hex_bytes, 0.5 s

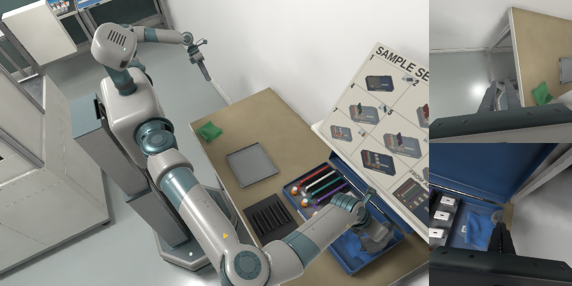R 381 923 296, 56 83 -1, 43 -31 -85, 3. L -214 961 1296, 30 90 -33, 37 -43 -83, 23. Base. Camera 1078, -14 77 63, 98 18 0

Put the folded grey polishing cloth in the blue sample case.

78D828850800800800F99800800800800800800D19800800800
